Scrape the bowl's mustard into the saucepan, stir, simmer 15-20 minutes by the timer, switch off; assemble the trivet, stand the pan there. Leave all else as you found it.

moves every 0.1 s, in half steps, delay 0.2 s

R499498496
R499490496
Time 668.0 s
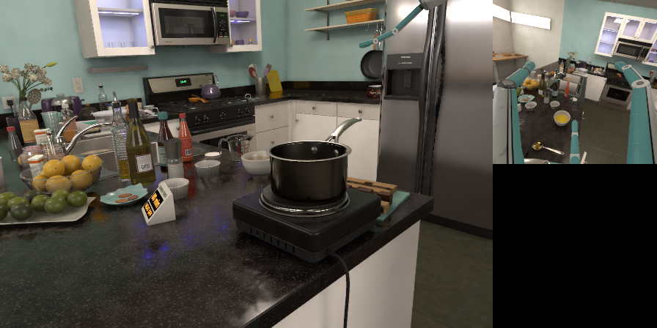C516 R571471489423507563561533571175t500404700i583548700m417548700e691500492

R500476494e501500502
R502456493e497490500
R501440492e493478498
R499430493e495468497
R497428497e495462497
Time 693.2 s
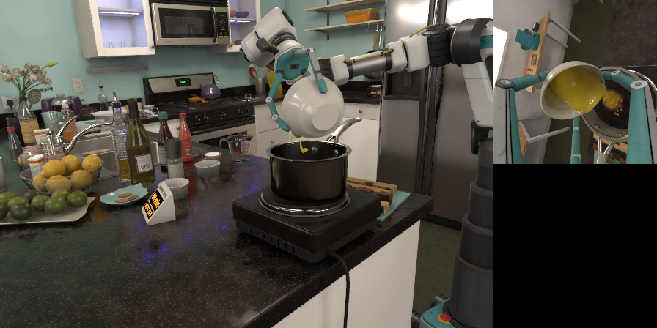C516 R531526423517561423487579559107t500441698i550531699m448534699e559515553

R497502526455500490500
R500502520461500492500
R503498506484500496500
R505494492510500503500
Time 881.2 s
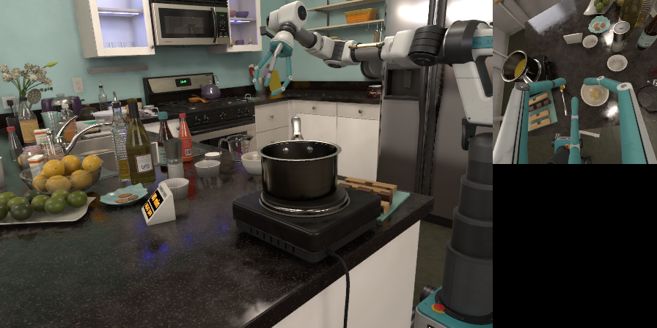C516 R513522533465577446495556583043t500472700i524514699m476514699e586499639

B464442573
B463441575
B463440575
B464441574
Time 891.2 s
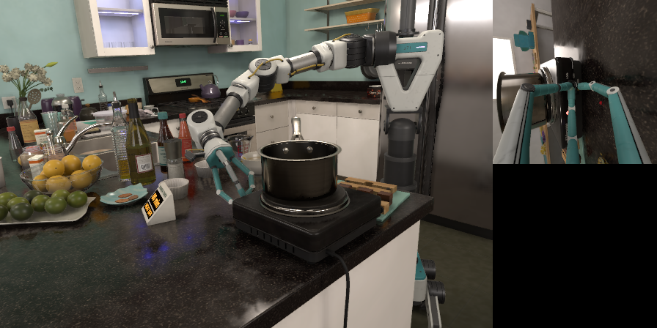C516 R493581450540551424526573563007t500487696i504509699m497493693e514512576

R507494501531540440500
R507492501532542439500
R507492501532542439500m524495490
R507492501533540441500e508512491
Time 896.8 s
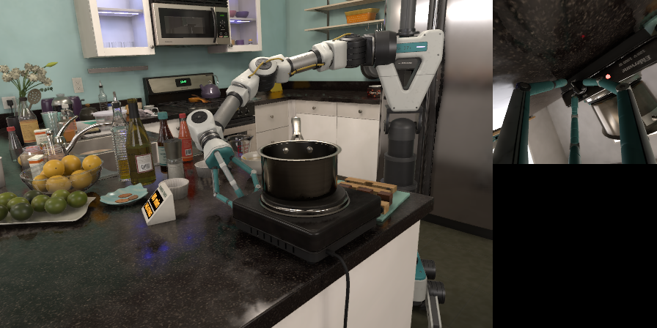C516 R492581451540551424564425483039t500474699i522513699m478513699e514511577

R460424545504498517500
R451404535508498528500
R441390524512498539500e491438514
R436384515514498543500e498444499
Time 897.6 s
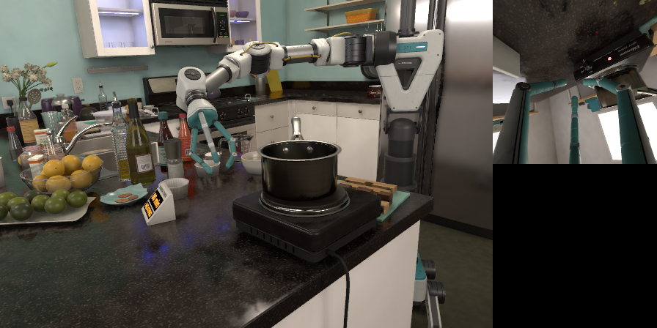C516 R475556460524567430583448478039t500474699i522513699m478513699e510494585

R467436509508498525500
R484462507506500515500
R493480505502500507500
hold
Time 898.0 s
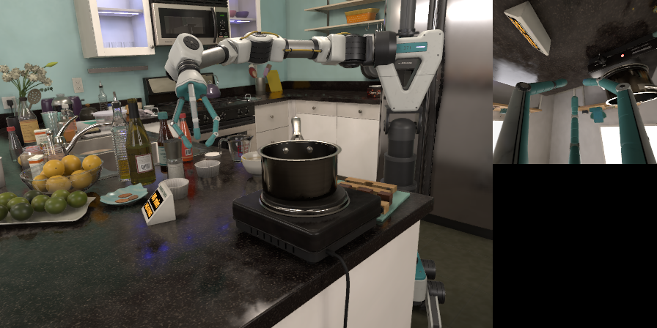C516 R466544462511574434591465477039t500474699i522513699m478513699e511487583

hold
hold
hold
hold
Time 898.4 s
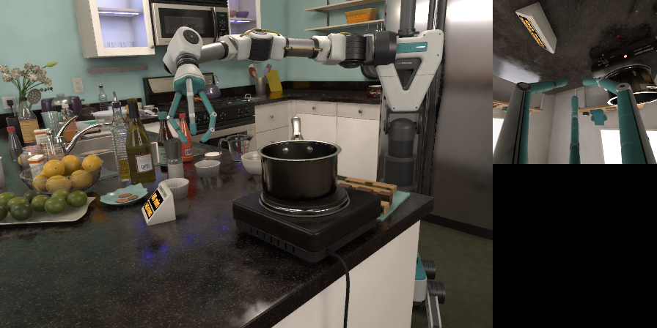C516 R465542462510575435592467476039t500474699i522513699m478513699e511487583

R506498502
hold
hold
R506496502
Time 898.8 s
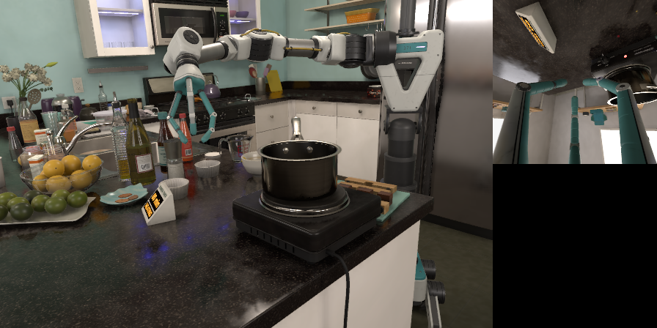C516 R465542462510575435592467476039t500474699i522513699m478513699e511487583

hold
R506496502
hold
hold
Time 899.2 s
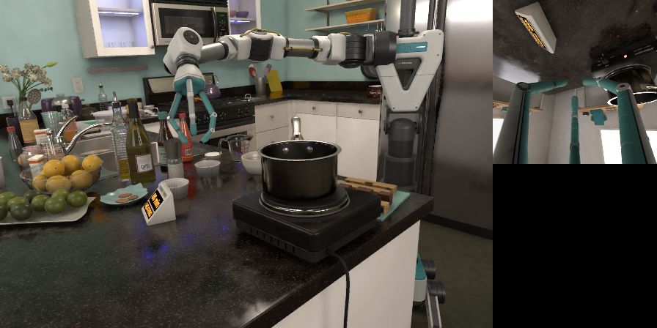C516 R465542462510575435592467476039t500474699i522513699m478513699e511487583

hold
hold
hold
hold
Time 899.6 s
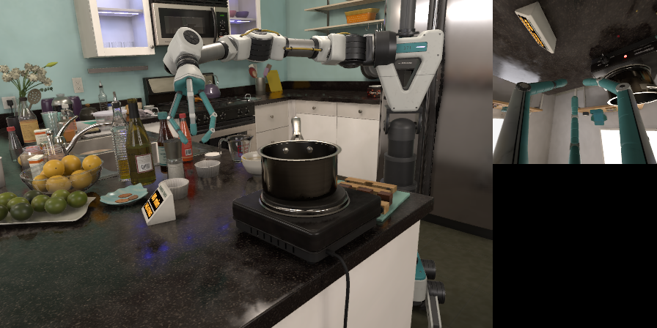C516 R465542462510575435592467476039t500474699i522513699m478513699e511487583

hold
hold
hold
hold
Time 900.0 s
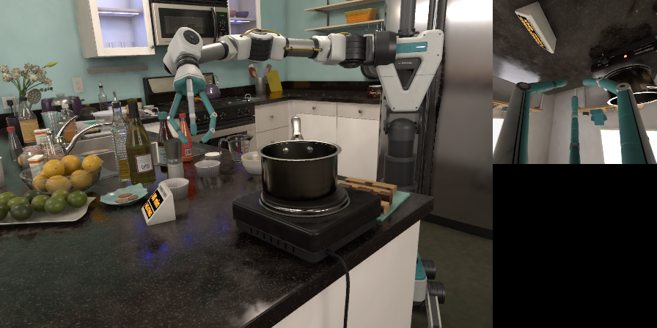C516 R465542462510575435592467476039t500474699i522513699m478513699e511487583

hold
hold
hold
hold
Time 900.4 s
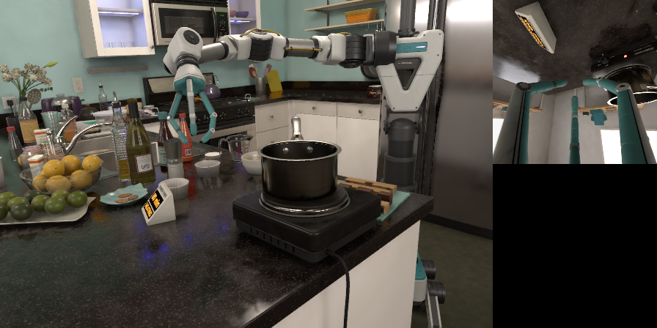C516 R465542462510575435592467476039t500474699i522513699m478513699e511487583

hold
hold
hold
hold
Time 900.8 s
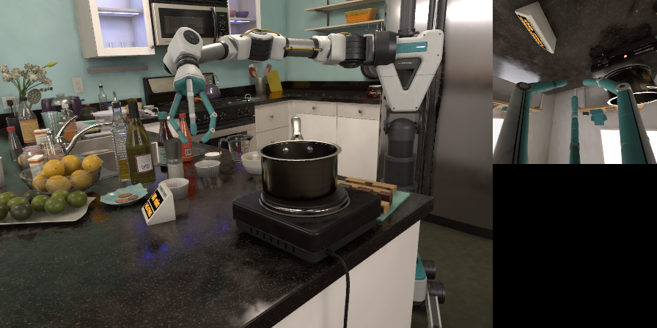C516 R465542462510575435592467476039t500474699i522513699m478513699e511487583

hold
hold
hold
hold
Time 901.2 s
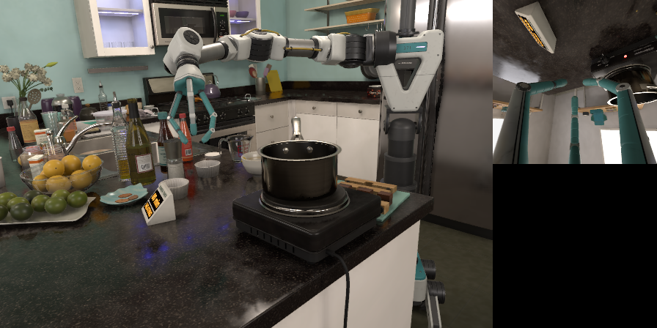C516 R465542462510575435592467476039t500474699i522513699m478513699e511487583

hold
hold
hold
hold
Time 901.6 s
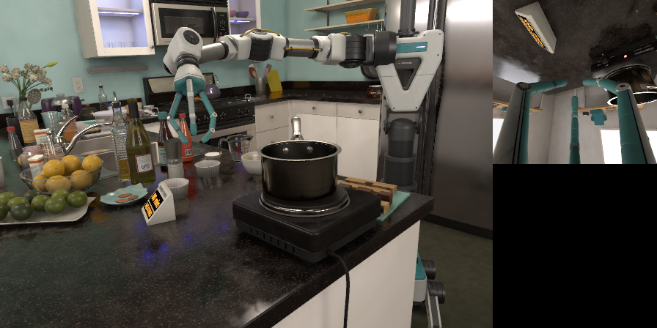C516 R465542462510575435592467476039t500474699i522513699m478513699e511487583

hold
hold
hold
hold
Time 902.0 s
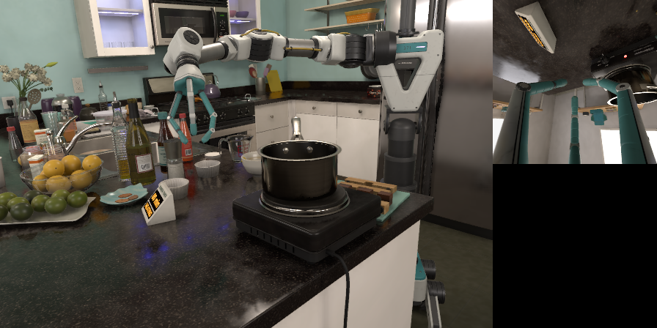C516 R465542462510575435592467476039t500474699i522513699m478513699e511487583

hold
hold
hold
hold
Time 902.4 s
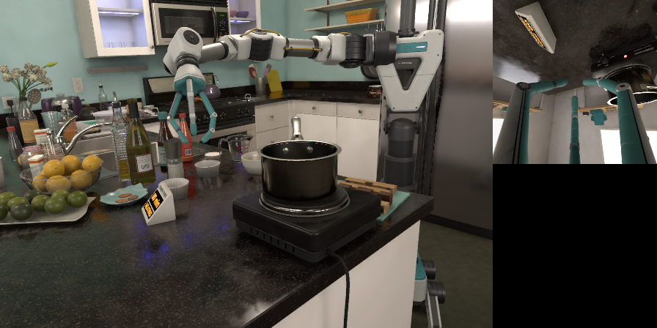C516 R465542462510575435592467476039t500474699i522513699m478513699e511487583

hold
hold
hold
hold
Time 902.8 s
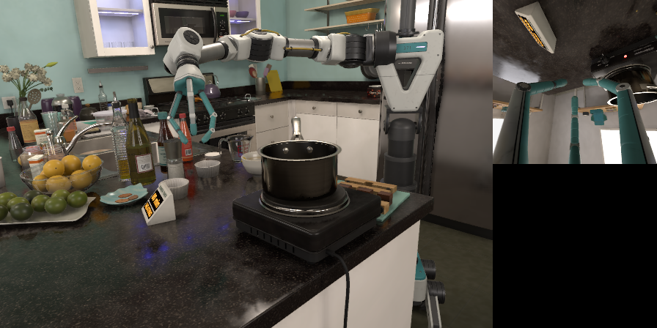C516 R465542462510575435592467476039t500474699i522513699m478513699e511487583

hold
hold
hold
hold
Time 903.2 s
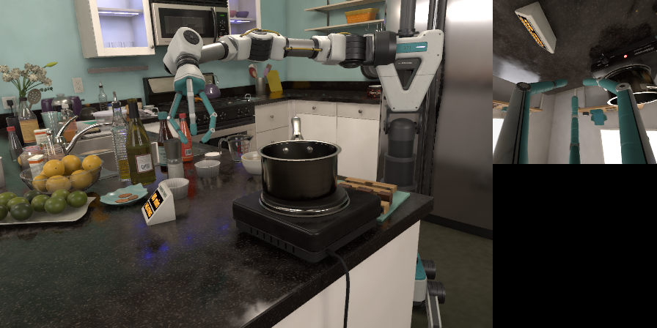C516 R465542462510575435592467476039t500474699i522513699m478513699e511487583

hold
hold
hold
hold
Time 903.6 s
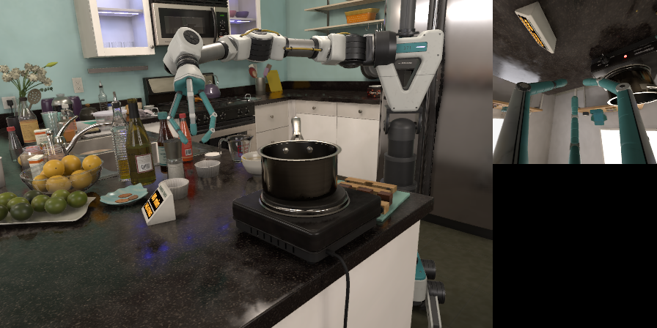C516 R465542462510575435592467476039t500474699i522513699m478513699e511487583

hold
hold
hold
hold
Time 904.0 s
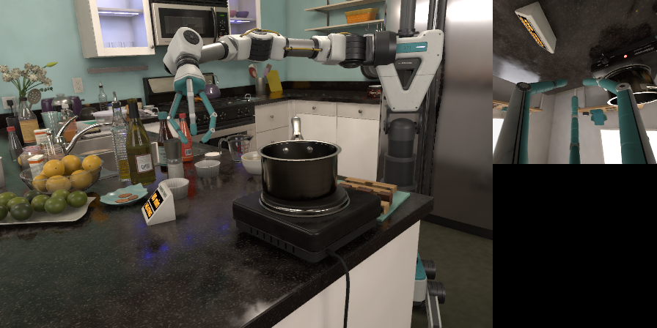C516 R465542462510575435592467476039t500474699i522513699m478513699e511487583

hold
hold
hold
hold
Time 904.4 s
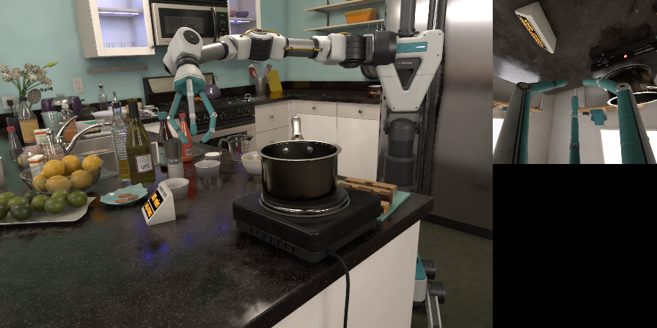C516 R465542462510575435592467476039t500474699i522513699m478513699e511487583

hold
hold
hold
hold
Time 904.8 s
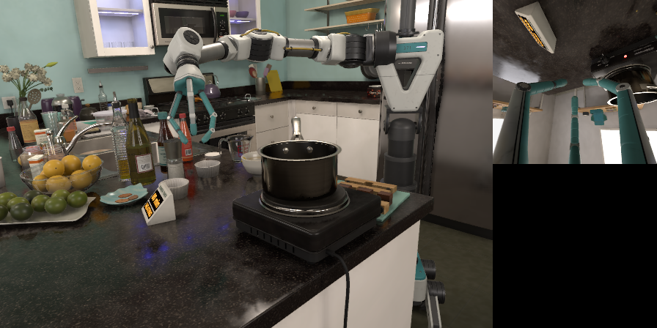C516 R465542462510575435592467476039t500474699i522513699m478513699e511487583

hold
hold
hold
hold
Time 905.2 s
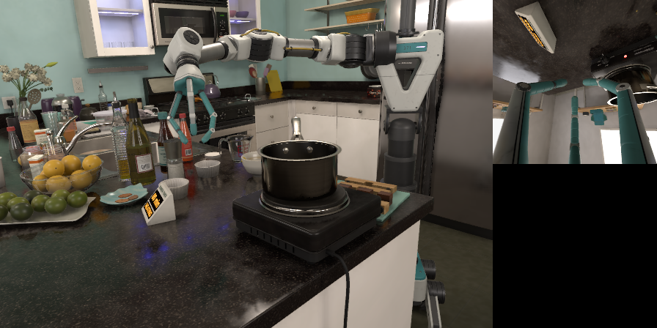C516 R465542462510575435592467476039t500474699i522513699m478513699e511487583

hold
hold
hold
hold
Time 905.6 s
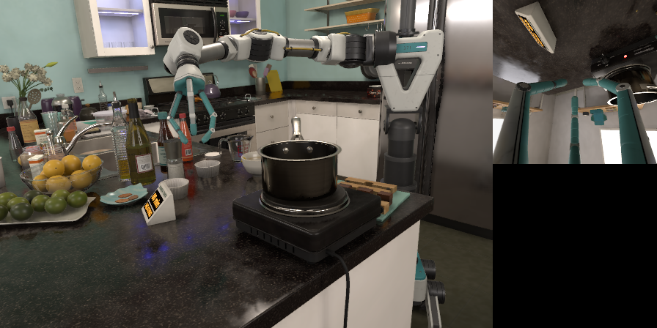C516 R465542462510575435592467476039t500474699i522513699m478513699e511487583

hold
hold
hold
hold
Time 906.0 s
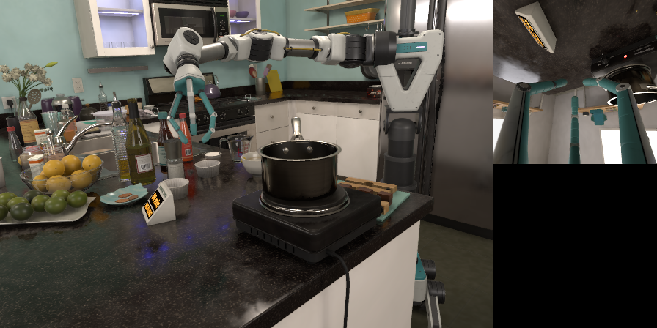C516 R465542462510575435592467476039t500474699i522513699m478513699e511487583

hold
hold
hold
hold
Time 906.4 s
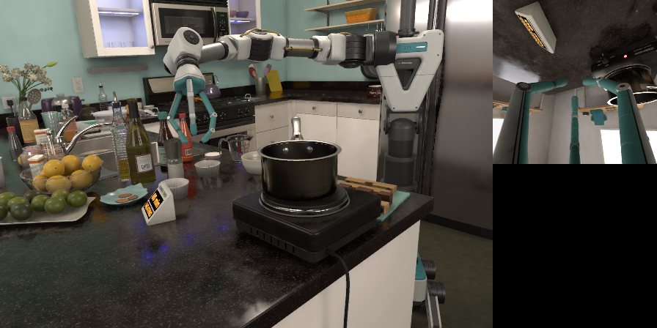C516 R465542462510575435592467476039t500474699i522513699m478513699e511487583

hold
hold
hold
hold
